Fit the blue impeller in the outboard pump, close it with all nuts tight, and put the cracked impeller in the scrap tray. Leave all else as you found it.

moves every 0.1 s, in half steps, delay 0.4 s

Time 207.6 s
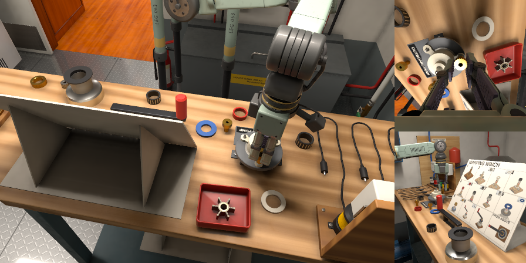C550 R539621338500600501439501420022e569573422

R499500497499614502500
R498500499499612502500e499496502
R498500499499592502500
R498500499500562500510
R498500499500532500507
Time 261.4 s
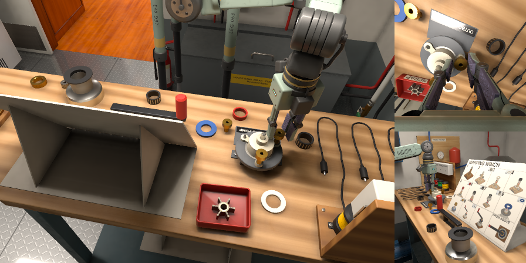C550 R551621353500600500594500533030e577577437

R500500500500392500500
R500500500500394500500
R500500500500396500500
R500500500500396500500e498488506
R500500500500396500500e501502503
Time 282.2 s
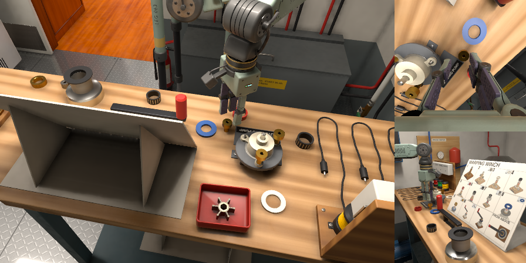C550 R524626371500600499450501587036e577570445

R500506500
R501514498
R499524497
R498528499
R498522499
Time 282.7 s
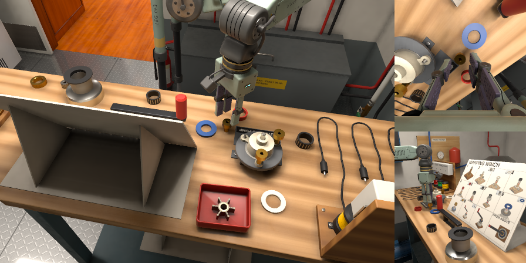C550 R523627371499600500444500583036e577571444

R500514500
R500506500
hold
hold
R500500500500500500465
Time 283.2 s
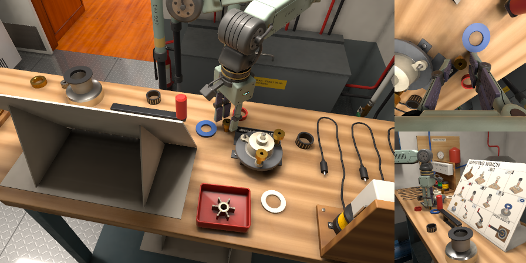C550 R523633371500600500444500583036e578573443

hold
hold
hold
hold
hold
hold
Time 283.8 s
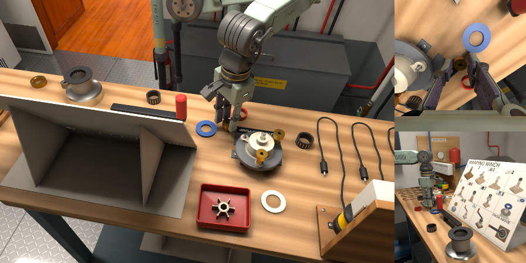C550 R523633371500600500444500583027e578573443

hold
hold
hold
R500492500
R501482498500496500500
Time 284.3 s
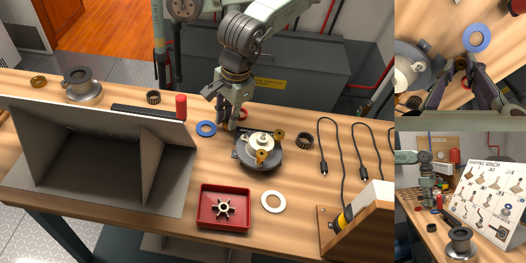C550 R523633371500600500444500583022e578573443

R504468495498482499500
R507460492500462500500
R511458485500434500500e491480495
R513462479500410500500e492486491
R514466475500396500500e494494486
R514466475500388500500e492490485
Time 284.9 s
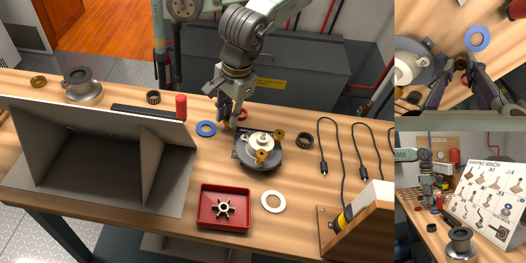C550 R524628370500600500434500575022e577570444

R517468474500384500500e489482488
R517470474501384498500e490488484
R517476474500386500500e488484486
R515482473500388500500e493496483
R517490474500390500500e492492487
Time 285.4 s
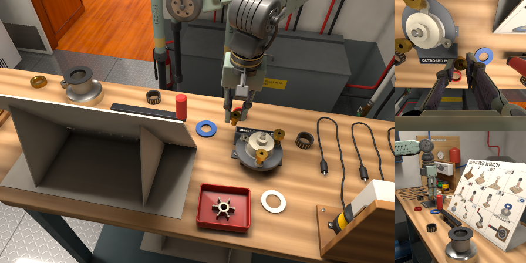C550 R527619364500600500400500495022e575567441

R514494477500400500500e494498486
R512498483501422498500e500508487
R507498490499450497500e501510490
R504500493498474499500
hold
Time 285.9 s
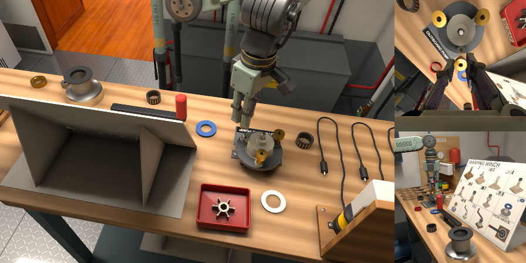C550 R531614357500600500447500415022e572565437

R500500500
hold
hold
R499504502
R499508502502500501500
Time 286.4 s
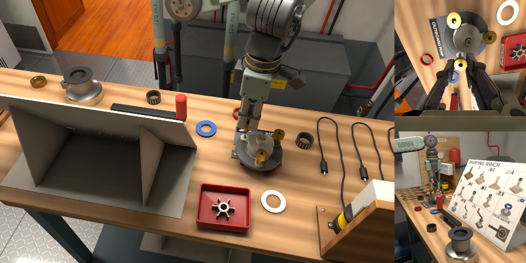C550 R532614356501600500469500405022e572566436

R499516502
R499522502
R499524502
R500520500
R500514500
R500510500500508500500
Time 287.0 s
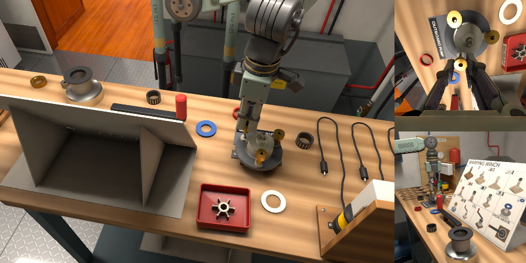C550 R532617356500600501469501405022e573567436

R500504500500546500500
R500504500500588500500
R500504500500614500500
R500504500500618500500
R499502502502620501500
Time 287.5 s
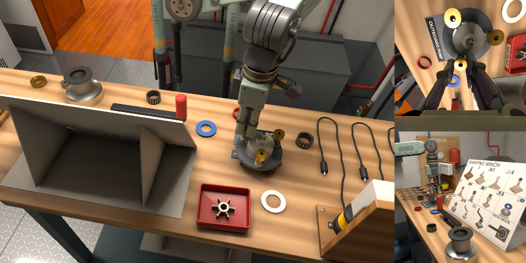C550 R532620356500600500458500409022e574570436

R499502502502618501500e503514497
R499502502500618500500e502504501
R499502502500622500500
R499502502502620501500e500500500
R499502502502622501500
